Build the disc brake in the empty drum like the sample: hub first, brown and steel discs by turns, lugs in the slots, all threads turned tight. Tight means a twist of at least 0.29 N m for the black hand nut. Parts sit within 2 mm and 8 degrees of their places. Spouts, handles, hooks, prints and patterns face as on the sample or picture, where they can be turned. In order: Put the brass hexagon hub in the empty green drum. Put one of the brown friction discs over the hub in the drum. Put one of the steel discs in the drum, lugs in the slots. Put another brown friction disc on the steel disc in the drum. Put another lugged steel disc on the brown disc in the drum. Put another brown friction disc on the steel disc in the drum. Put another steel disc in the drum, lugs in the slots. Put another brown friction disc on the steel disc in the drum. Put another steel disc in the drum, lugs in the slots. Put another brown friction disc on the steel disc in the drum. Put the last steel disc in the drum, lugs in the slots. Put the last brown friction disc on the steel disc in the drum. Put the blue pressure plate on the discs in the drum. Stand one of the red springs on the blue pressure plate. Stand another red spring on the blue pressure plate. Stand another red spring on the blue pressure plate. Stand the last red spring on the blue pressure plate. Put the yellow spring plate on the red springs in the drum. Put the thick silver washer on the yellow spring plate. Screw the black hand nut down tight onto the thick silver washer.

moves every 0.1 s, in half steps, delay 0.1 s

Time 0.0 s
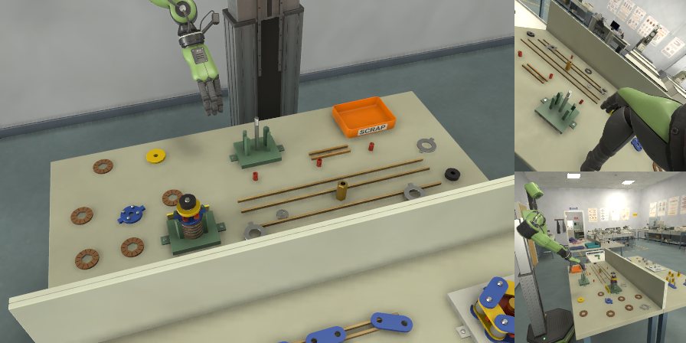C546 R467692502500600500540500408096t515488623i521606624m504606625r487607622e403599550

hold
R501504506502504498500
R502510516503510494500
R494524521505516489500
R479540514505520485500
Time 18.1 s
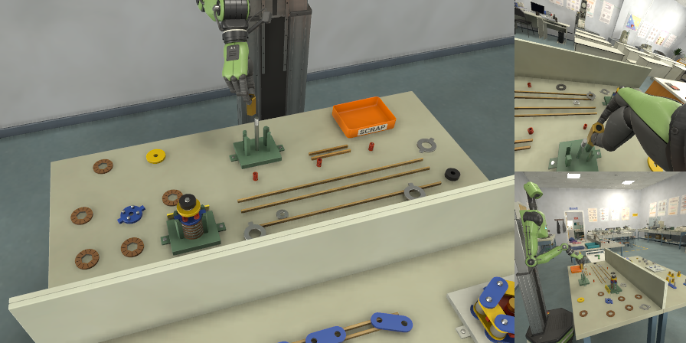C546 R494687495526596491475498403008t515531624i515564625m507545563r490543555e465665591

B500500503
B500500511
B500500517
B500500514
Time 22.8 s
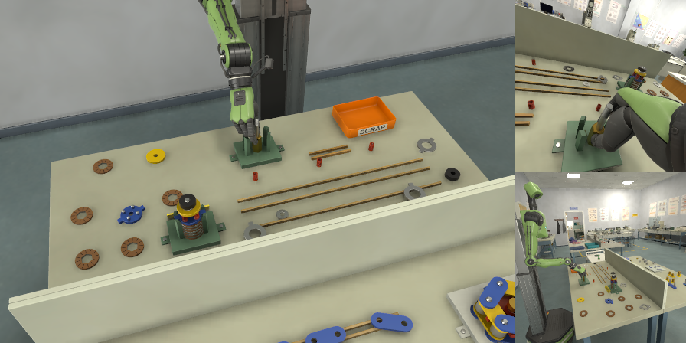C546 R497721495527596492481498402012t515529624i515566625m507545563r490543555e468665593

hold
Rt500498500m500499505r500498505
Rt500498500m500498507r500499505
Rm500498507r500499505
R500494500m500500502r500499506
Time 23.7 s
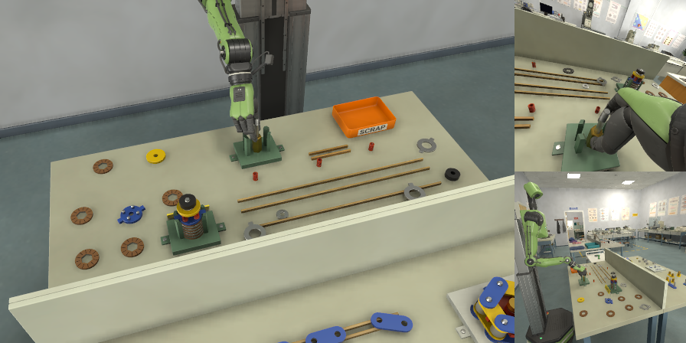C546 R497716495527596492481497402016t515525624i515569625m507543571r490540565e467665593

R487426493502510500500
R472456485506516497500m499501502
R451506473508522497500
R434546466510528499500
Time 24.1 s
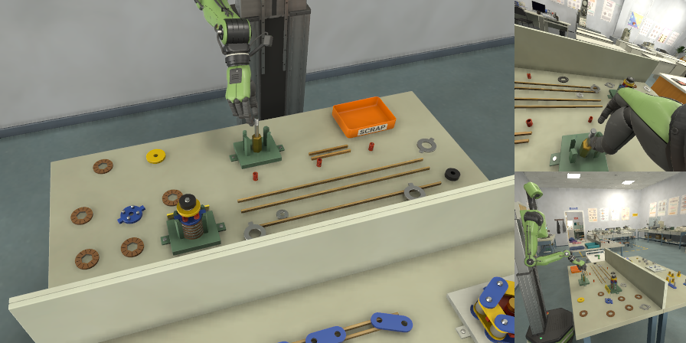C546 R494702493527596492474499403016t515525624i515569625m507543573r490540566e463664591

R420566466510530499500
R412562468508532499500
R409554471506532499500
R403548473504532500500
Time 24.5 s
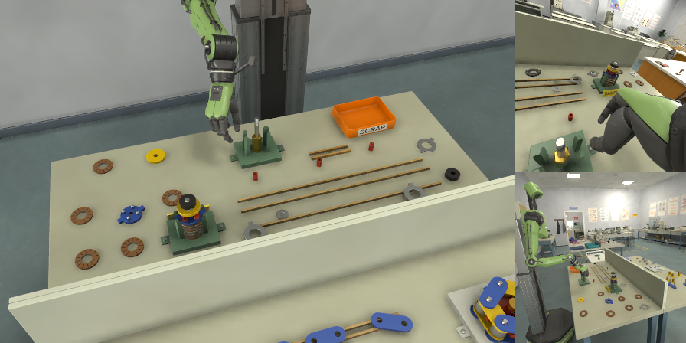C546 R479713487527596493455506411017t515525624i515569626m506543574r490540566e455663584

R401540474502532500500
R397536474500532502500
R395530476500532502500
R394524480498532502500
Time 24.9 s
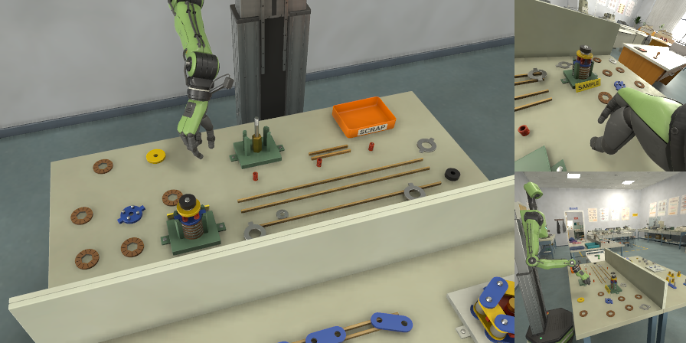C546 R460722481525596489436508423017t515525624i515569626m506543574r490540566e446660577

R392518482498532502500
R390512485496532502500
R390506485496530502500
R390502489494530503500
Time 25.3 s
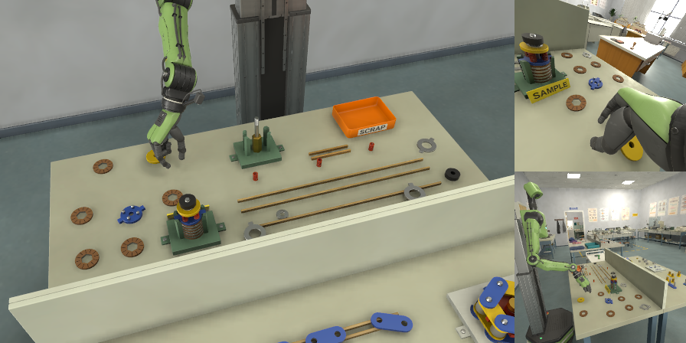C546 R438727477521596482420506440017t515525624i515569626m506543574r490540566e439656572

R389498491494530503500
R391494493492530503500
R399490496492528503500
R411486499494524503500
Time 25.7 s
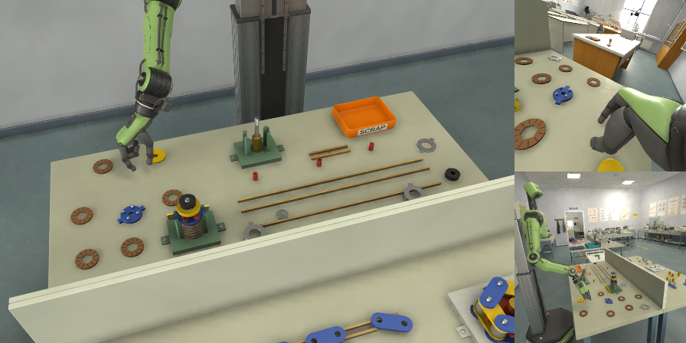C546 R416727475515595474409503458017t515525624i515569626m506543574r490540566e433651567

R432486499496518502500
R452488499496512502500
R476494500
hold
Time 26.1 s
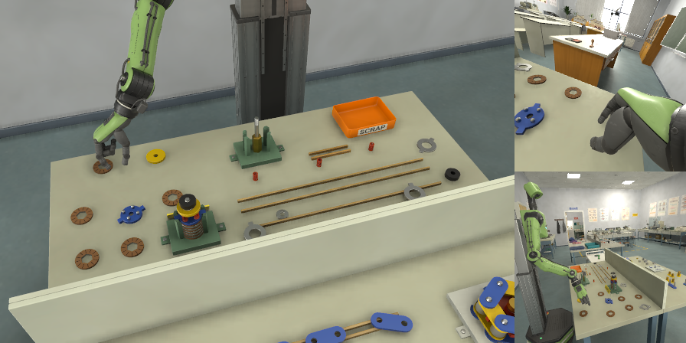C546 R401725475509594469404500471017t515525624i515569626m506543574r490540566e429648564

hold
hold
R500500500500502500500
hold
R500500500500500500500 B500500495
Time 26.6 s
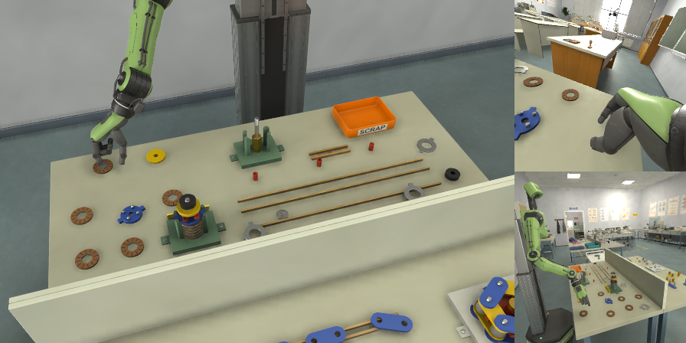C546 R400725475509594468404499472017t515525624i515569626m506543574r490540566e429648564

B500500482
R500500502 B500500468
R498500504 B500500462
B500500472
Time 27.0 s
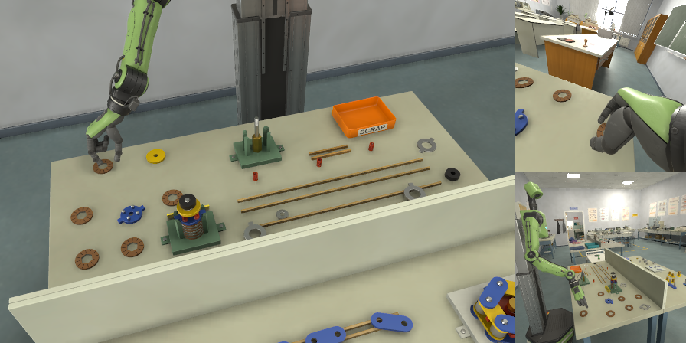C546 R394725480507594468403499476017t515525624i515569626m506543574r490540566e427648567

hold
R504498496
hold
hold
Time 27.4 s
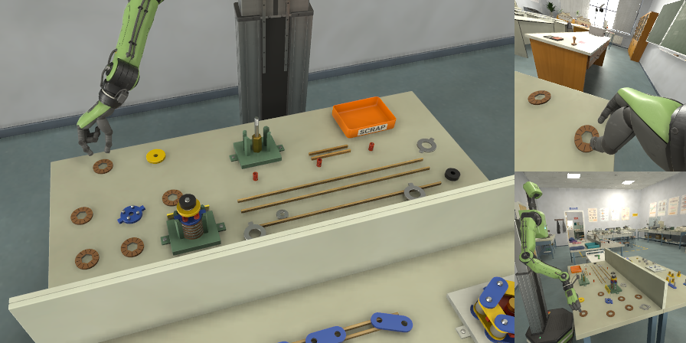C546 R388725487506594467402499481017t515525624i515569626m506543574r490540566e425648572

hold
hold
Rt500499500i499501500
Rt500492502i499509502
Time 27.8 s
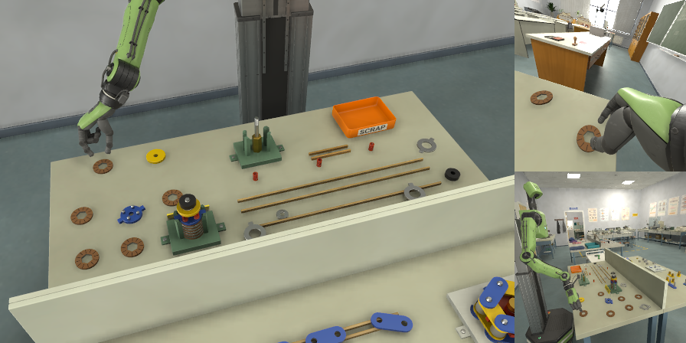C546 R388725486506594467402499480017t515525624i515569626m506543574r490540566e425648572

Rt500480502i499522501
Rt500470500i500529499
Rt501472497i501526496
hold
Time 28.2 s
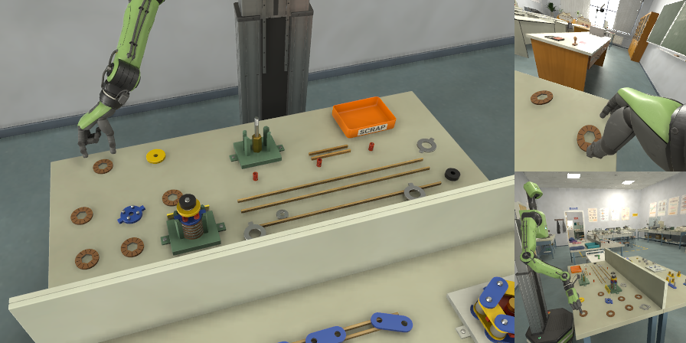C546 R388725486506594468402499480046t514506626i514591627m506543574r490540566e425648572

hold
Rt500497499
hold
hold
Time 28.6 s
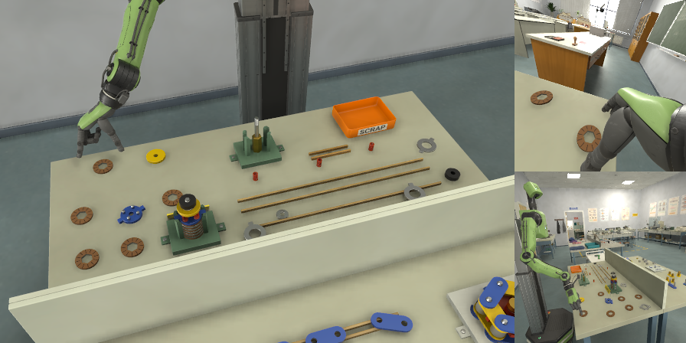C546 R388725486506594468402499480070t515488623i515602625m506543574r490540566e425648572

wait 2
R500510500500498500500t500512501i500494500
R500518500t500516500i500489500
R502516500502498500500t500515497i500489500
R500504500t500512490i500489490
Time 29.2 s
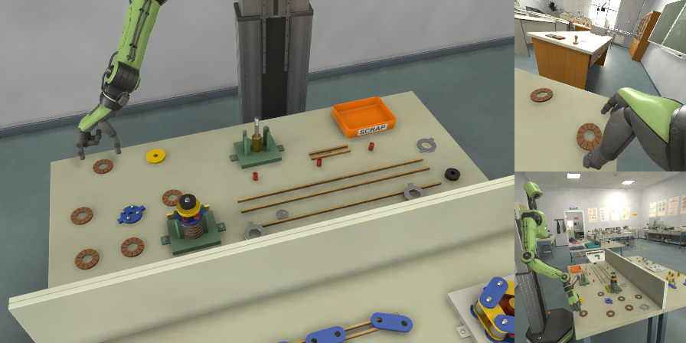C546 R388727486507594468402500479052t515501624i515593625m506543574r490540566e426648571

R500500500500500500500t500505494i500494493
Rt500503494i500496492
Rt500503498i500499500
Rt500507497i500495500m501500498r500500498
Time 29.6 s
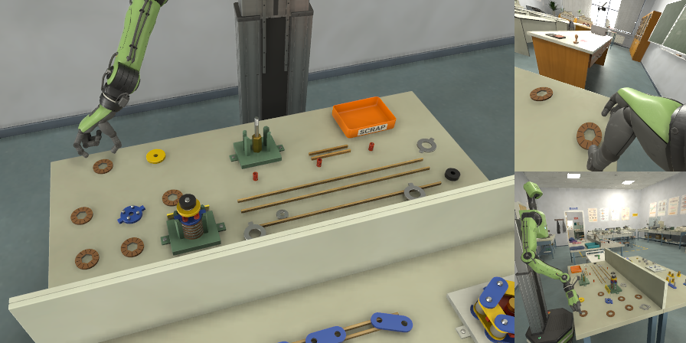C546 R388728486507595468402500479039t516510615i515584617m506543574r490540566e426648571

Rt500502499i500499500m501500500r500500501
Rt500503499i500496498m500500499r500500499
Rt500503500i500497499m500500497r500500497
Ri500497499r500500497
R500498500t500502500m500500497r500500497
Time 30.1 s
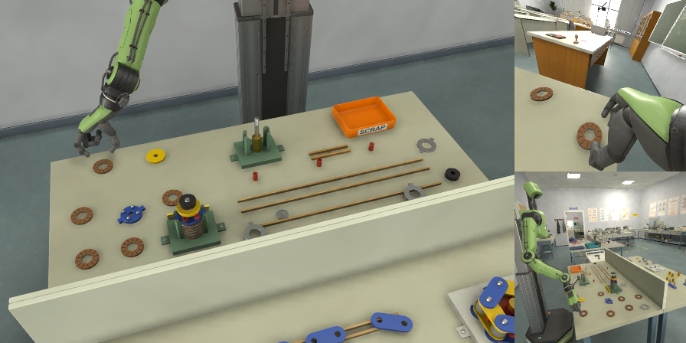C546 R388728486507595468402500479031t516515614i515579616m506544572r490540564e426648571

Rm500500497r500500497
Rt499494499i499505498m500500504r500500504
hold
hold
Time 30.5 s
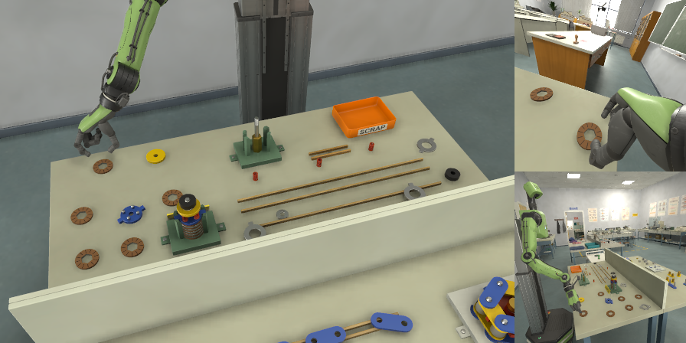C546 R388727486507595468402500479030t515516613i515579615m506543570r490540562e426648571

Rt500498500
R499506494500496500500
R502516484500490500500
R504528478500486500500
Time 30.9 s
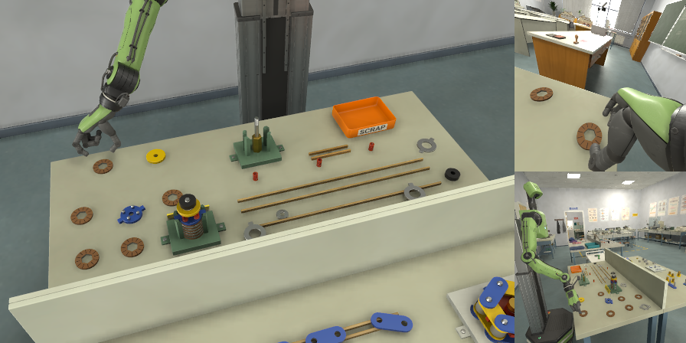C546 R388728486507595468402500478037t515511613i515583614m506544574r490540566e426648570

R504536480500484500500
R501536486500488500500
R501528494500492500500
R500516498
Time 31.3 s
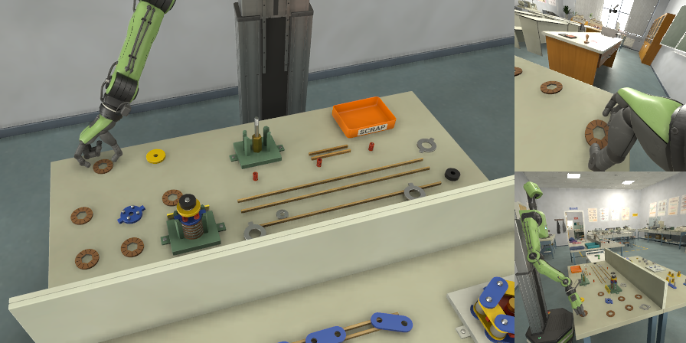C546 R389735482510595469405500469037t515511613i515583614m506544574r490540566e431650563

hold
hold
R500500502500500500500
hold
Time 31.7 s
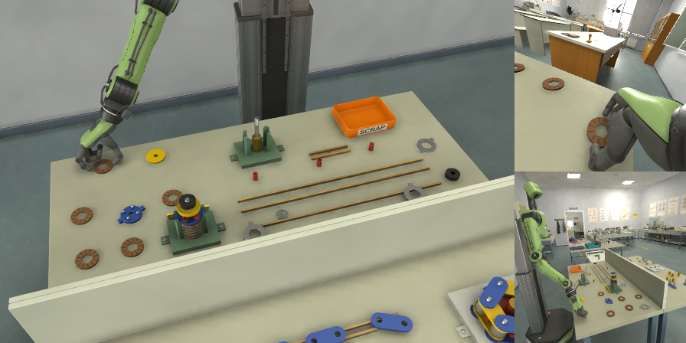C546 R389737482511595469405500467037t515511613i515583614m506544574r490540566e432650560

hold
R498504500t501505494i502495493
R498508500500498500500
R500510498i501495495
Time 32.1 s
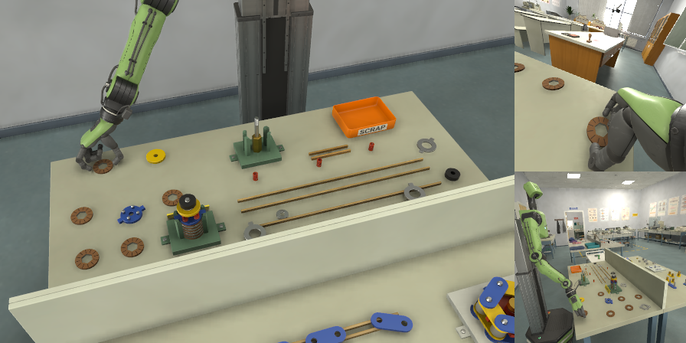C546 R389737482511595469405500467035t516513612i515581612m506544574r490540566e432650560

R500508500500498500500t500504498i500496499
Rt500501500i500498500
Rt499504500i500496500m500500498r500500498
Ri500495499m500500497r500500497
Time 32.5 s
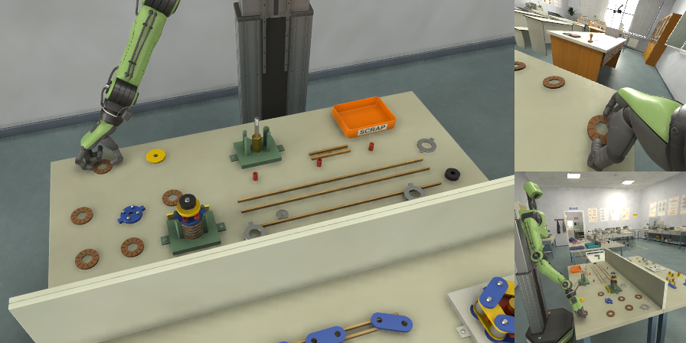C546 R389738482511594469406500466030t517516607i516579607m506544574r490540566e433650559

R500504500m500500497r500500497
R500496500500502500500m500500497r500500497
R500484500500504500500m500500497r500500497
R502464500500510500500
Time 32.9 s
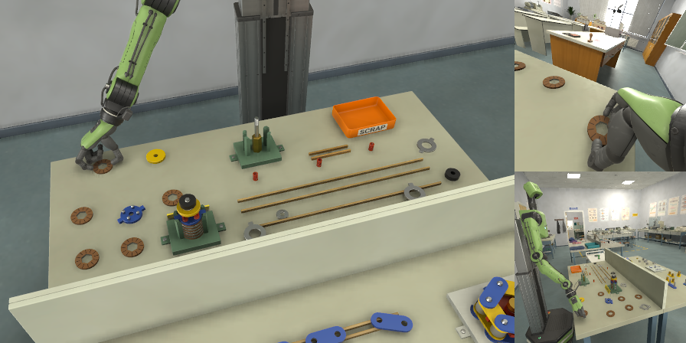C546 R389738482511595469406500467030t516516608i516578607m506544570r490540562e433650559

R514452499502512500500m500500497r500500497
R550464497504500500500
R584486494506484497500m500500497r500501497
R606502494506474497500
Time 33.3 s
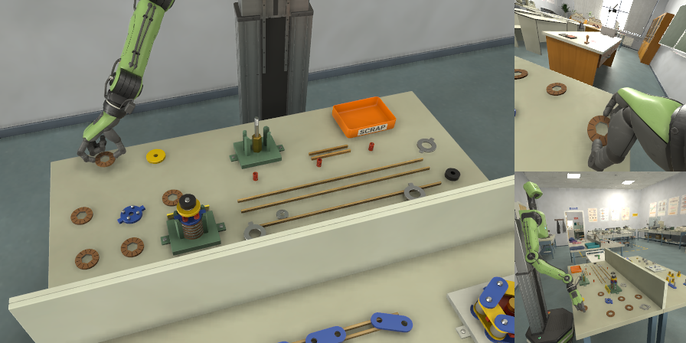C546 R395730481510595471405501469030t516516608i516578607m506544567r490540559e430650566

R610502495506472497500m500501498
R615502501506470495500m500501498r500501499
R615496503504470496500
R613492507504470498500
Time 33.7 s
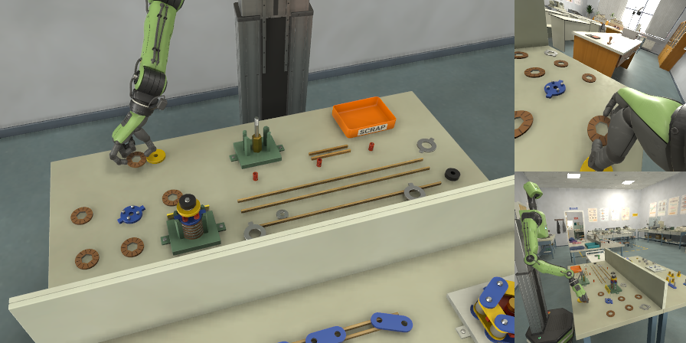C546 R417730481517596477413504451031t516516608i516578607m506545564r490542557e435654572

R613486509502470498500
R612480513502472498500
R610474517500472496500
R608468519500472498500
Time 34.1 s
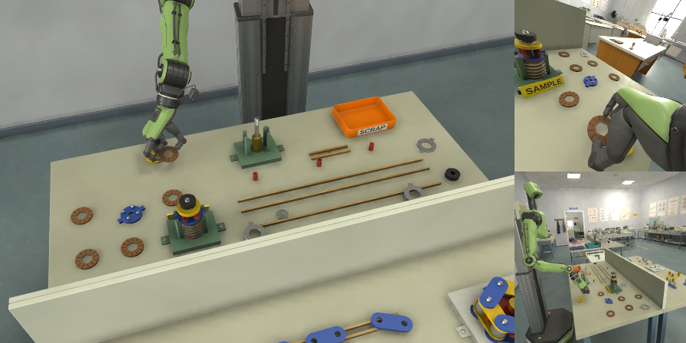C546 R440726483523596483425506434031t516516608i516578607m506545563r490542557e441658579

R607464524498472498500
R605458526498470498500
R599452530496472498500
R595444531496472498500
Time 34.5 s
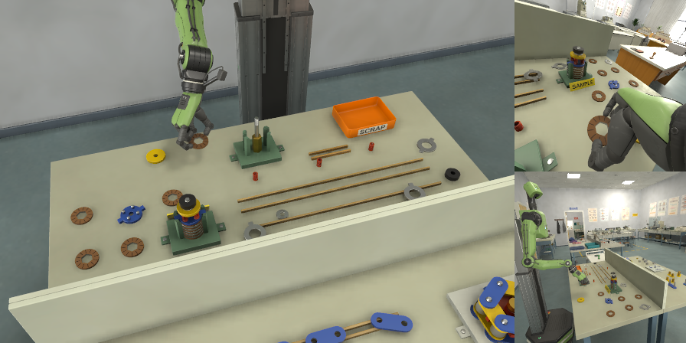C546 R461718488527595487440506420031t516516608i516578607m506545563r490542557e448661586

R590440533494474499500
R580440534494476501500
R568442534494478501500
R551454527494484501500
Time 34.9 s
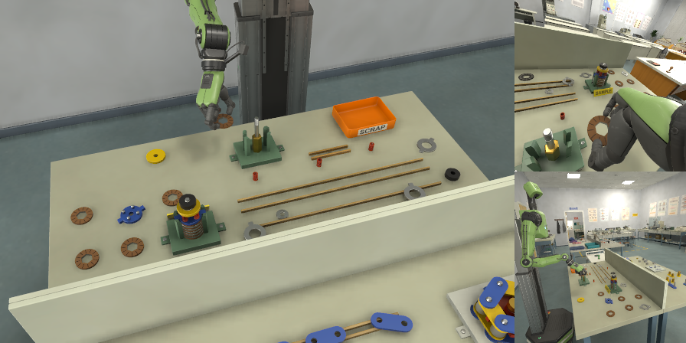C546 R477706495529595488455502411031t516516608i516578607m506545563r490542557e456663594

R534468519496490500500
R517484510
R508494503500498500500
hold
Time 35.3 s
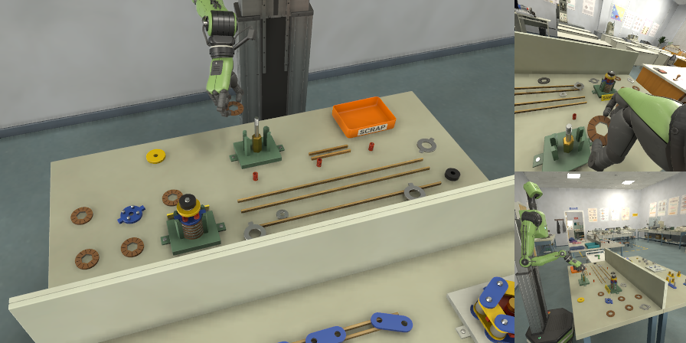C546 R483700498529595488461500408031t516516608i516578607m506545563r490542557e460663598

hold
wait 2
B500500505
B500500519
R502500500 B500500538
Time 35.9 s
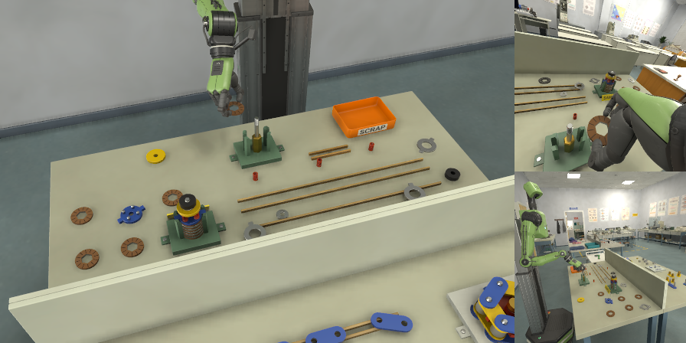C546 R484700498530595488462500408031t515516608i516578607m506545563r490542557e460664598

B500500554
R504500498500500500500 B500500559
B500500554
B500500539
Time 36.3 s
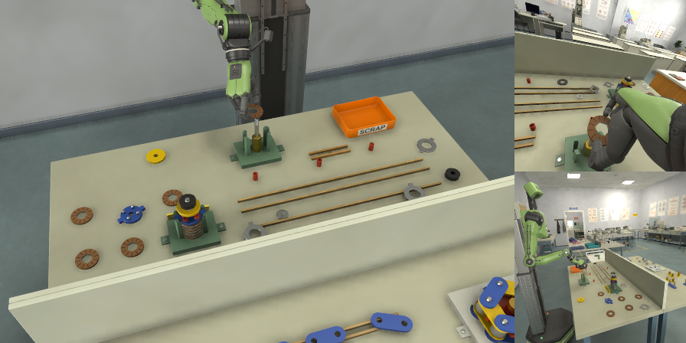C546 R499700494531595492474500403031t515516608i516578607m506545563r490542557e462664591

B500500520
hold
R496500502
hold
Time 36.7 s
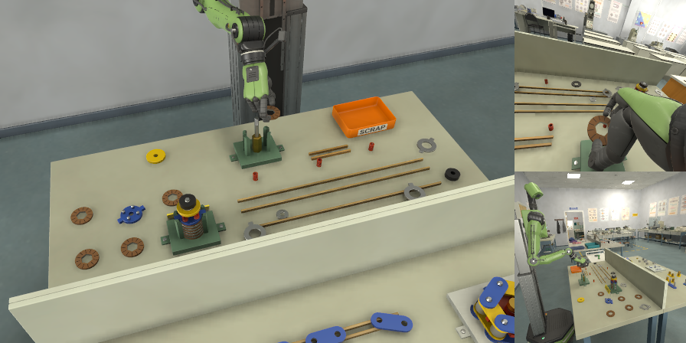C546 R507700493532595494481500402031t515516608i516578607m506545563r490542557e464664587

R500500500
hold
hold
hold
R482502504500506498500
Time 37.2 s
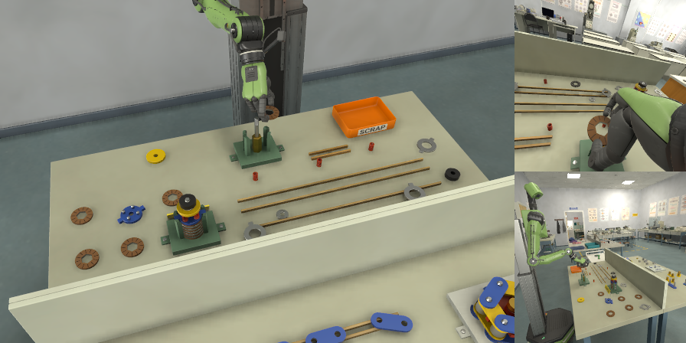C546 R507700493532595494481500402031t515516608i516578607m506545563r490542557e463664587

R461504510502512498500
R441504514502518496500
R433502515502520496500
R443500512500518496500
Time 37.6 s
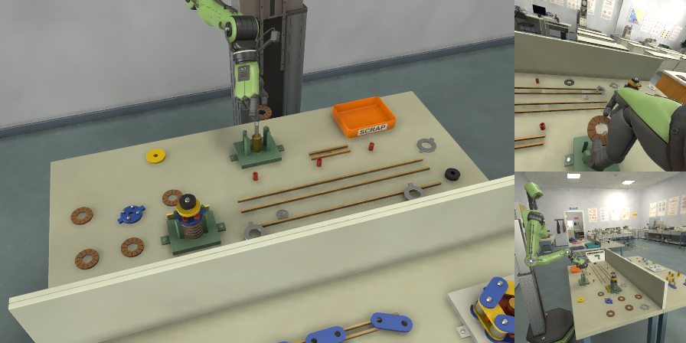C546 R500701495533594492474501403031t515516608i516578607m506545563r490542557e456661588

R461498508500512496500
R480498504
R494498501500502500500
hold
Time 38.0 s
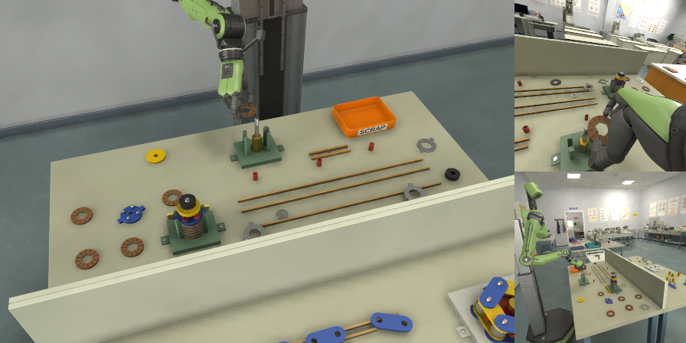C546 R491701497534593489465502406031t515516608i516578607m506545563r490542557e445656590

hold
hold
Rt501505499i500496500r500501500
R500500500
hold
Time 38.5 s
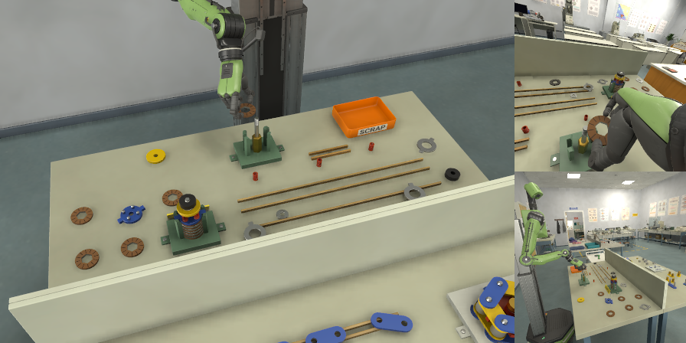C546 R491700497534593489465502406031t516516608i516578608m506545563r490542557e445656589

hold
R517504492500498500500
R535510487500494500500
R539520486500492500500
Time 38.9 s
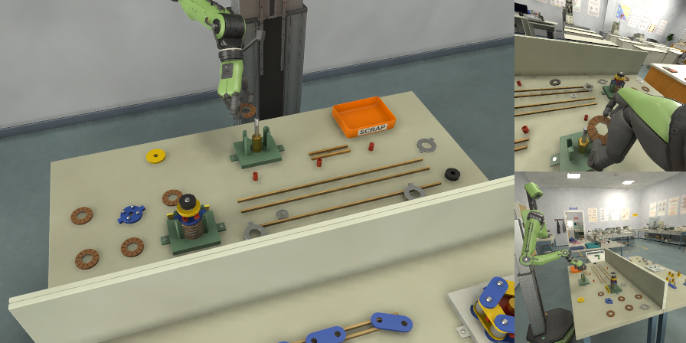C546 R492701496534593489466502406031t516516608i516578608m506545563r490543557e446657589

R529532489500492500500
R516548494500492502500
R506556499500492502500
R500552500
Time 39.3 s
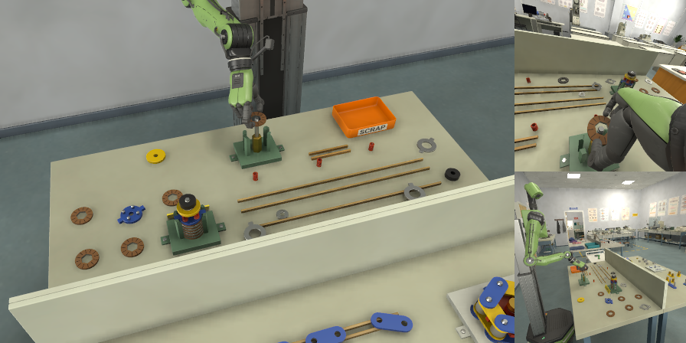C546 R498707494534594492471502404031t516516608i516578608m506545563r490543557e455661588

R500540500500498500500
R500526500
R500520500
R498516500
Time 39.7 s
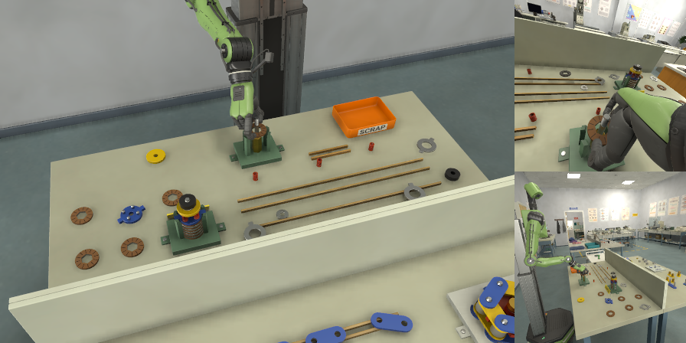C546 R498716494534594493473502404031t516516608i516578608m506545563r490543557e457662589

R498516500
R500516500500500500500
R502514500
R500510500
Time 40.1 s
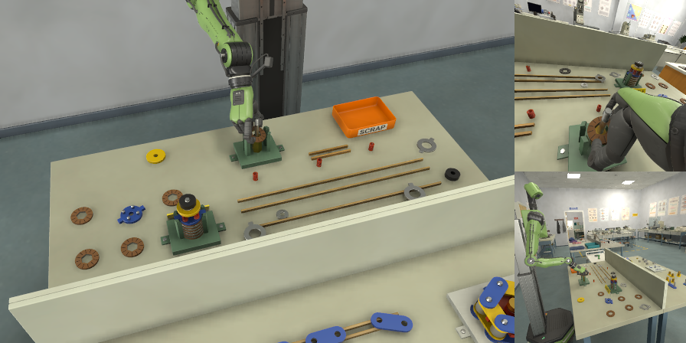C546 R498719494534594493473502404031t517516608i516578608m506545563r490543557e458662588

hold
hold
R500498500t499503499i501497499
R500494500t499501500i500499500
